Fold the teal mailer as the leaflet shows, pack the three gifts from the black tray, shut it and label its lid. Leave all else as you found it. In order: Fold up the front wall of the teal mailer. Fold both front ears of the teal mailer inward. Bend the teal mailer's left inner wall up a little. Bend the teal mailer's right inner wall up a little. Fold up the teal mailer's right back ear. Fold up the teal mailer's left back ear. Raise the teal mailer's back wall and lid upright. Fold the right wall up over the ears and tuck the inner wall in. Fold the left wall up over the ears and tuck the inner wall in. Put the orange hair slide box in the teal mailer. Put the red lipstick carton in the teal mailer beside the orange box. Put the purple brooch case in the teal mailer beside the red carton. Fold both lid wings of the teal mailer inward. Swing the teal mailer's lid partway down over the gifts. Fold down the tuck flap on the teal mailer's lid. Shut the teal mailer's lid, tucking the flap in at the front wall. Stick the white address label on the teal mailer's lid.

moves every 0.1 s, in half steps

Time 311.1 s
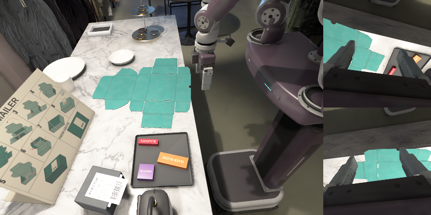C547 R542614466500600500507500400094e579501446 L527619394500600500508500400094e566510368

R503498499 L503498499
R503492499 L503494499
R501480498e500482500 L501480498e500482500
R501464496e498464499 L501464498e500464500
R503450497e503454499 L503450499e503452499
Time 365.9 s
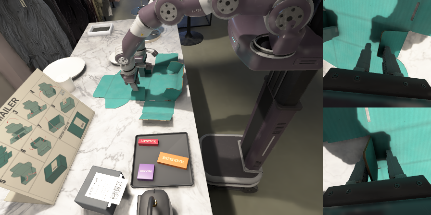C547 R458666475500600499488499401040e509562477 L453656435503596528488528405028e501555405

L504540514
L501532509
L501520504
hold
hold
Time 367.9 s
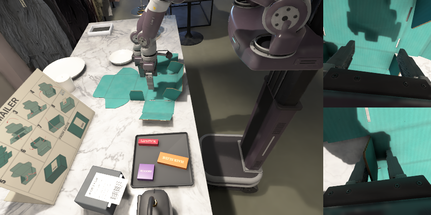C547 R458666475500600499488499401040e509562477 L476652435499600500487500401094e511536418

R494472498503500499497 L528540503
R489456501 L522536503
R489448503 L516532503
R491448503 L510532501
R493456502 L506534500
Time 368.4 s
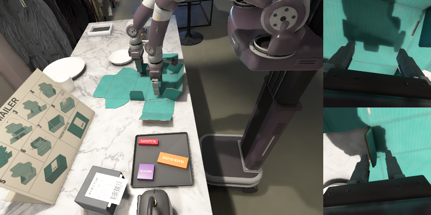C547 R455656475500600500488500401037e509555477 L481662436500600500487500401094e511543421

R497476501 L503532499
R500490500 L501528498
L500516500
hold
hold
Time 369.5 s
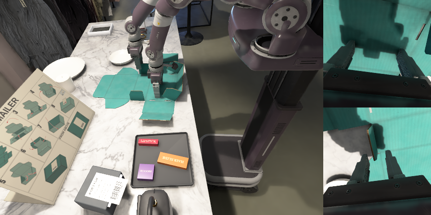C547 R454653476500600500488500401037e509553477 L481666436500600500487500401094e510547421

hold
R500502500500502500497
R500504500
R500502500500500500497
hold
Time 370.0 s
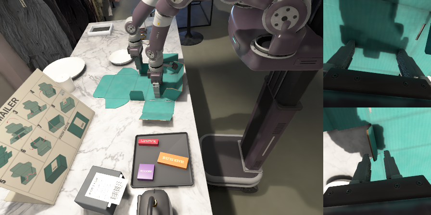C547 R454654476500600500487500401031e509554477 L481666436500600500487500401094e510547421

R500500500499500502497
hold
R500498500500500500497
R500498500
R500500500500500500497
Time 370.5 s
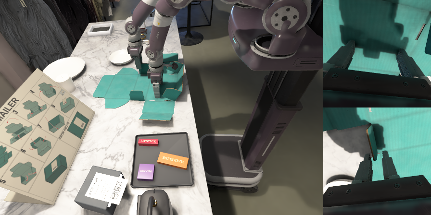C547 R454654476500600500487500401022e509554477 L481666436500600500487500401094e510547421

hold
R502498501500500500497
hold
R500498500500500500497
hold
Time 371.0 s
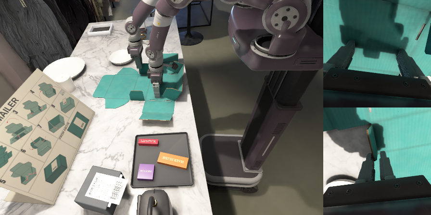C547 R454654476500600500487500401016e509554477 L481666436500600500487500401094e510547421

R500500500500500500497
hold
R500500500500500500497
hold
R500498500500500500497
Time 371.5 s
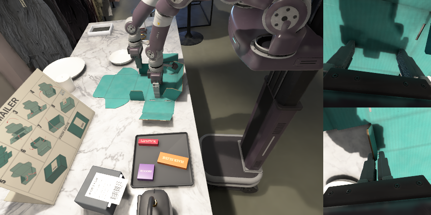C547 R454654476500600500487500401005e509554477 L481666436500600500487500401094e510547421

hold
R502498501500500500497
hold
hold
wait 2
R501500498500500500507
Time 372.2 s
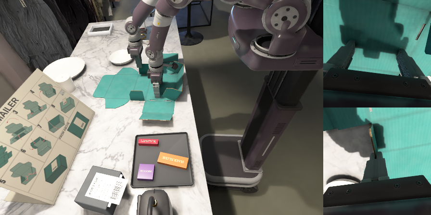C547 R454654476500600500487500401002e509554477 L481666436500600500487500401094e510547421

hold
R503498499
R511492497498500506500
R525484496499500510500e504478501 Le491506503
R535480495501500509500
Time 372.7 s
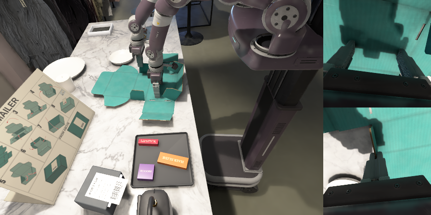C547 R456652476494600501487500401003e510549477 L481666436500600500487500401094e509547421

R542482493501500509500
R549486493
R551492492
R551498492497498495507
R554504490498498493500
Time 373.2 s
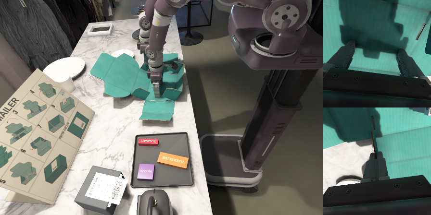C547 R467649475490599501487500401003e516538476 L481666436500600500487500401093e509547421

R554510490499498491500
R552516490497496489500
R552522490497496489500
R547524490499496491500
R546528490499496491500
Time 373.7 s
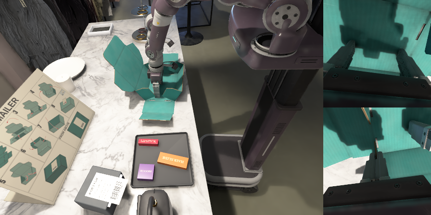C547 R477652473494600501488500401004e518536475 L481666436500600500487500401093e509547421

R543530491497494491500
R542538493497496489507
R532540494499496491500
R516532497
L501510498501500498500
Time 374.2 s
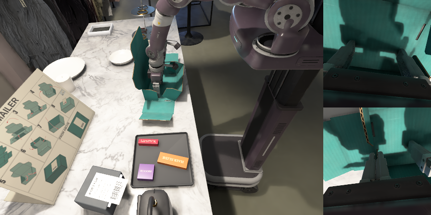C547 R486656471498600500491500400005e519537474 L481666436499600500487500401093e509547421

R493518502499500496507
hold
hold
hold
R496512501500500500490
R500506500 L503508499
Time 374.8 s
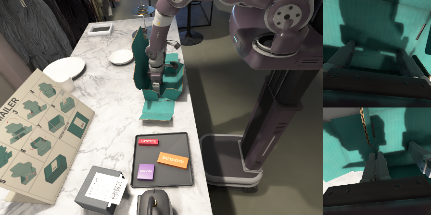C547 R486656471499600500490500400005e519537474 L481666436499600500487500401093e509547421

R502506501 L505488497
L509462497
L513426498500502500500
L521406494500506500500
R503506497 L519418487500520500500
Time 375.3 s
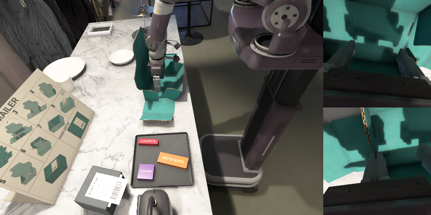C547 R486656472499600500490500401003e519537474 L483653436499600500485500401094e512534421

L515444480500538500500
L511466472499558497500
L509480465499570497500
L510486463498578499500
L511488461500582500500
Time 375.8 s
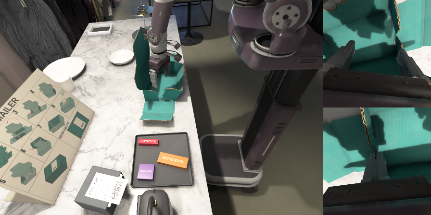C547 R486656472498600500490500401003e519537474 L486644429500600500438500422094e514524415

L511488461500582500500
L511490461500582500500
L510490463498582499500
L508490463498580499500
L509494467500568500500
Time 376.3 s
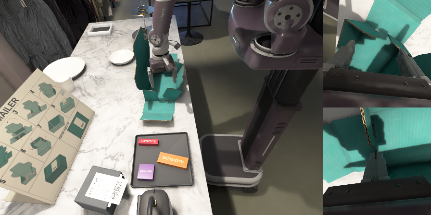C547 R486656472498600500490500401003e519537474 L489641419500600500401500485094e514520409

L506502475500554500500
L503522484499534502500
L496536494499516502492
L485530501
L473516506500500500474
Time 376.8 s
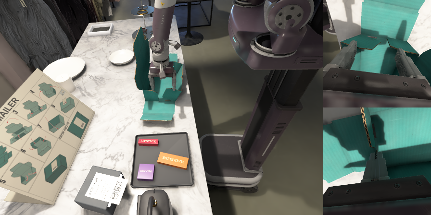C547 R486656471498600500490500401002e519537474 L488646416500600500401500513086e511523407

L473520506
L479518506
L491512503
L499510502499500502500
hold
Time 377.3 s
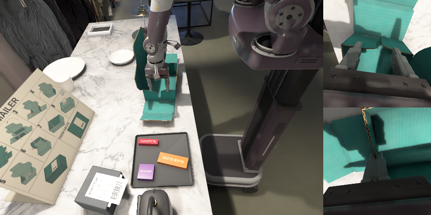C547 R486656471498600500490500401002e519537474 L483648417501600500401501513066e510527408

hold
R503504497499498496518
hold
L498510499
hold
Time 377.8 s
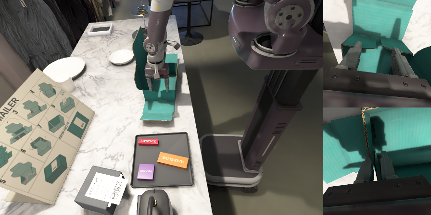C547 R486657471500600500491500400021e519537474 L483648417500600500401500513065e510527408

L500508500
R502482501
R502460501500500500496
R508442520
R515438549500500500491
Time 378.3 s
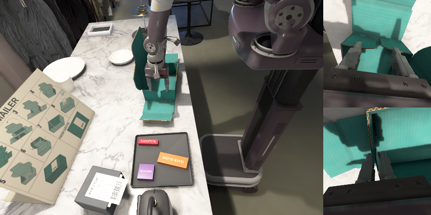C547 R487650473500600500491500400017e521531475 L483648417499600500401499513066e510527408

R525454584
R534480612501502498490
R542500628
R543506630503502499500
R541522617502502501500
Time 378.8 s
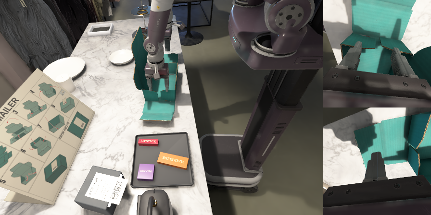C547 R496644500500600499490499401000e526524494 L483648417500600500401500513066e510527408

R539544597
R533554572
R525550546
R515546518496502501500
R506546496485502501500
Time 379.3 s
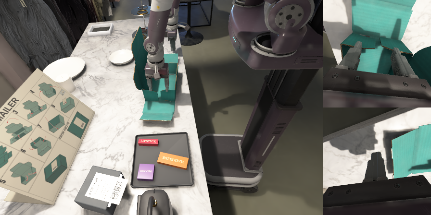C547 R503656516500600497489497401000e527534507 L483648417499600500401499513066e510527408

R498542480473500504500
R497534472465500505500
R495520463460500506500
R494510456460500506500
R494500448466500506500
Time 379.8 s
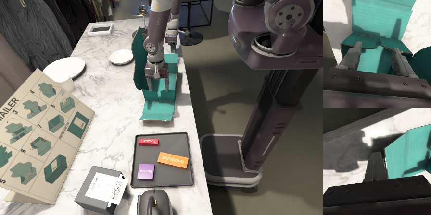C547 R503664510497596471489471405000e528546513 L483648417499600500401499513066e510527408

R494492435473500504500 L503510499
R495484433480500502500
R495476437485498501510
R498464449488498498509
R500458456487496494540
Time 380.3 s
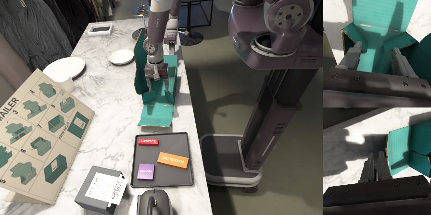C547 R501659496495588452490452413008e528545510 L482648417500600500401500513066e510527408

R501460465482494492535
R500466468475492492536
R499478466471492492500
R499488460470494494500e483528507
R497492451476496496500e473518499 Le499506502
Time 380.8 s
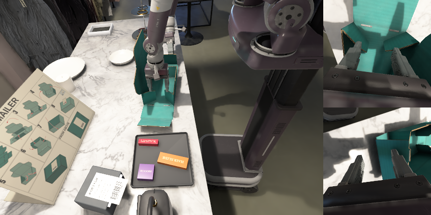C547 R500651487504576435491435424061e525546511 L483648417500600500401500513067e510527408

R495490444486496498494e471502486 Le502506501
R495484444499496496500e475482468 Le502508501
R496478448510496495503
R497478453521496494500
R498484455529498495500
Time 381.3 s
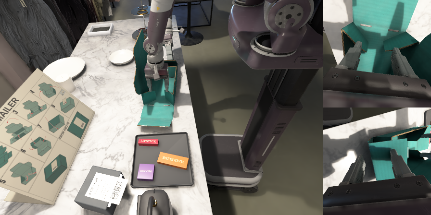C547 R498647474509576436491437423058e520540502 L483648417500600500401500513066e510527408

R499492464534498494500
R500498475534498492497
R499504483535498490500
R501506485535498490500
R500508487537498491500
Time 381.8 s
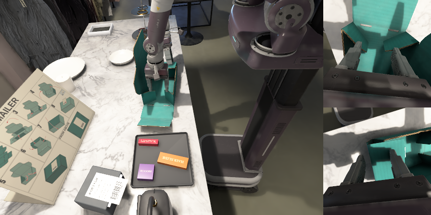C547 R498647468516591463489464407055e518532486 L483648417500600500401500513066e510527408

R501510492539498490495
R501512492540498488500
R502518494537498489489 L504504499501498498488
R502534494528498484500
R503550503518500477490
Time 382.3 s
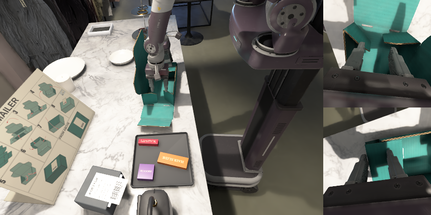C547 R497647466525596491489494401043e516531474 L483648417500600500401500513054e510528408

R496502501500500500500 L496502501
L496502501500500500500
R496504501503500499503
L500500500
hold
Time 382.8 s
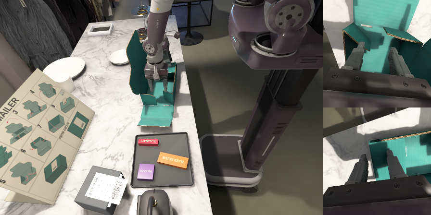C547 R497646466526596491489493401043e516531474 L483648417501600500401501513054e510528408

hold
hold
hold
L502496501500498500504
L501482496499498502500
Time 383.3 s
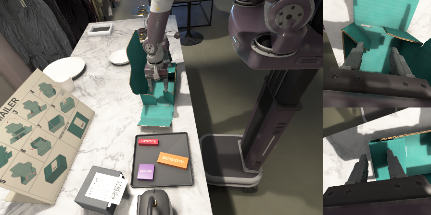C547 R497646466526596491489494401043e516531474 L483648417501600500401501512058e510528408

L500466487501498503513
L497466472501498503500
L495480458499498502505
L494498460500498500500
L497512472
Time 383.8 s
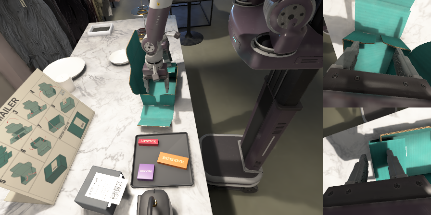C547 R497646466526596491489494401043e516530474 L482643409499600501401499511076e511522402

L499510485
hold
hold
hold
L500508500
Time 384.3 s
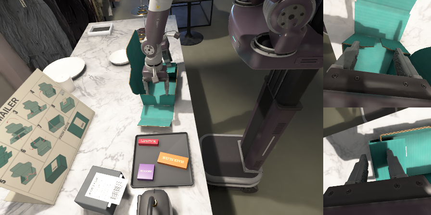C547 R497646466526596491489494401043e516530474 L481644408499600500401499511076e510523401

L500514500500500500497
L502516501
L502516501
L502514501500500500496
R501506503499502502504 L504514501
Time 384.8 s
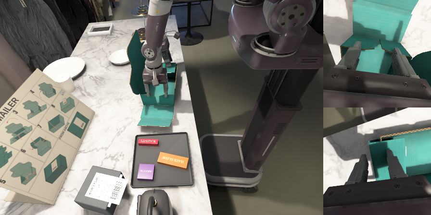C547 R497646466525596491489494401043e516531474 L481647408500600500401499511068e509526401

R502506501491502503500
R501506498480502504506 L504512501500500500500
R501506496471502505500
R501504496466502508504
R504504495466502508500 L504512499
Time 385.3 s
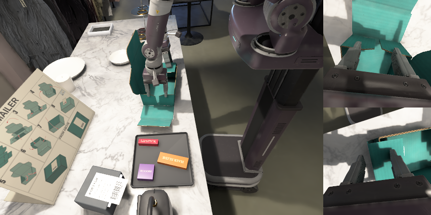C547 R497648465520593470488471405056e516532481 L481648408499600501401499511068e509526401

R503502491468502506500
R501500484480500504500
R497498476495500503500
R498500474509500499500
R499500479520500498500
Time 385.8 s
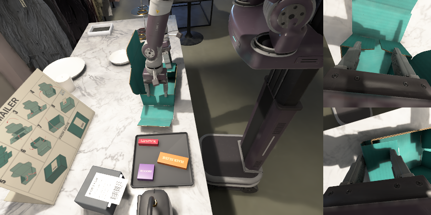C547 R497648461518591463488465407056e516533483 L481648408499600501401499511068e509526401

R499502485524500497497
R499502489522500497500
R499502496515500499500
hold
hold
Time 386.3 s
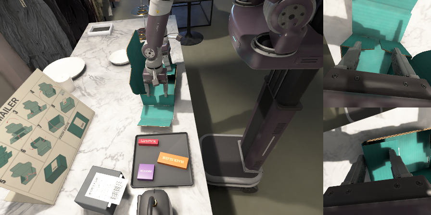C547 R496648460519595475488477403053e516532475 L481648408499600501401499511068e509526401

hold
hold
R501500498
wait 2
L507512498498500499496
R501500498503500499500 L509512497
R501504498509500497500 L509512497501500498500
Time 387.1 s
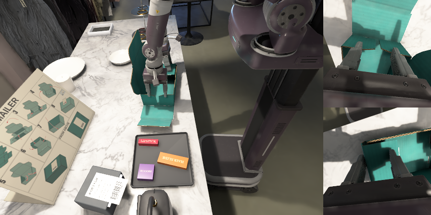C547 R496648459520595476488478403053e516532475 L481648408498600500401498511063e509526402

R501508498521500494495
R503512497528500490500
R504516495529500489493
R503520497521500486500
R502520501511498487500
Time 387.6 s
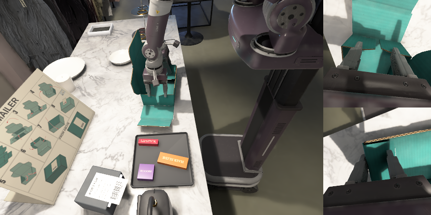C547 R496652459530595496487500401043e514536467 L481648408499600501401499511064e509526401

R501514503503498491500
hold
R503502499
hold
R503502499500502500490 L509512499498500499497
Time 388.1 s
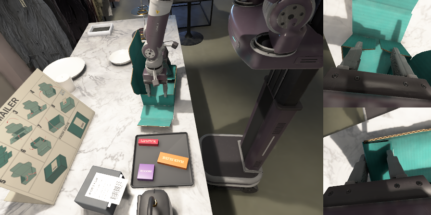C547 R496653459532595497488501401043e513540467 L481648408499600501401499511063e509526401

R504510501500502494500 L507512498
R503520503498500487500 L505510497500500500493
R506530506501500484500
R508534509505500485495 L501508498500500500500
R509530511508500490496
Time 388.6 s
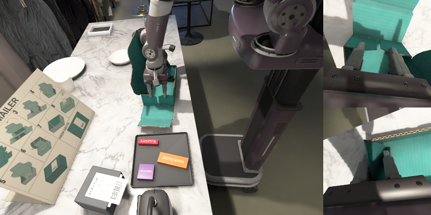C547 R497659461542591498488504401029e511548468 L482648408499600500401499511054e509527401

R513528513510500495500
R509516511
hold
R504504506503500499500
hold
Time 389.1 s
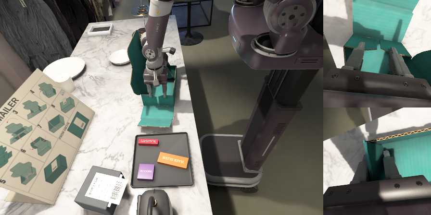C547 R498661462543590501488507401030e511552467 L482648408499600500401499511054e509527402

hold
hold
R503502505501500498500
L502508501
R504504506501500498497 L502508501500500500497
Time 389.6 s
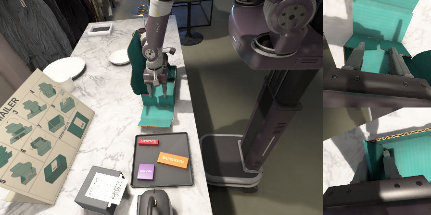C547 R498661462543590502488508401030e511552467 L482648408499600500401499511054e509527402

R505504510503500497500 L504510499
R504504514505500497500
R505504516505500497497
R505504516505502497500
R506504513503502497497
